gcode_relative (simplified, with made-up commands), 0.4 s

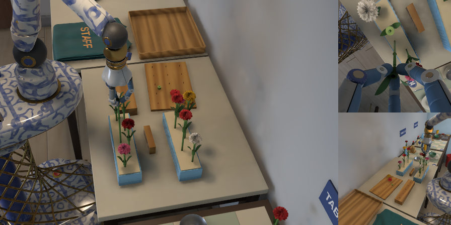R 233 -309 277, 0 1 -100, 16 -99 -1, 8, tips 0 -12 147, 10 6 146, -11 6 147. Base. Camera -184 -1195 1225, 40 57 -72, 84 -54 4

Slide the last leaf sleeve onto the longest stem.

G91 G1 X-0.5 Y0.7 Z-9.7 A0.0 B0.0 C0.0 S0.0
M100 (index) 0.3 1.3 0.5
